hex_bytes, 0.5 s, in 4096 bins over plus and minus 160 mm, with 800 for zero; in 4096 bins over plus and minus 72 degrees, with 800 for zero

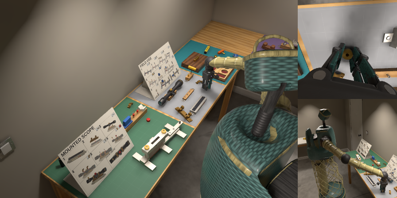R 468 1322 1639, 2 100 -1, -80 1 -60, 26. Base. Camera 1347, 1 66 75, 100 -1 0

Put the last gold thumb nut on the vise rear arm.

8FCA3A4157F67FA628FFF800800800
